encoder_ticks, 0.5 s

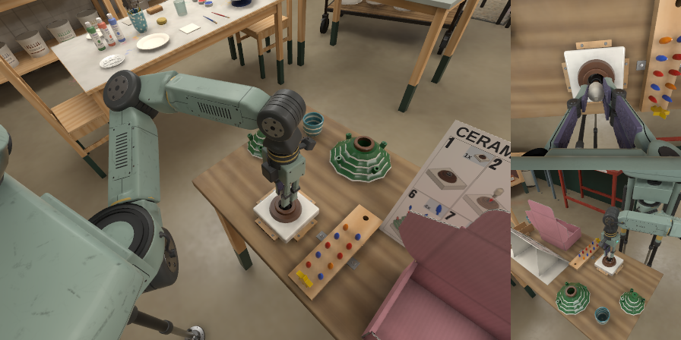R joints -45 110 70 128 61 93 -65, 530 -143 102, -1 0 -100, -38 -92 0, 23. Torso joints 563. Base. Camera 217 -320 650, 49 40 -78, 51 -85 -11
1534,3301,2842,3510,2747,3101,1309,23,563,0,0,2048

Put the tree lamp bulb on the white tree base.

1534,3297,2851,3515,2756,3094,1307,21,563,0,0,2048
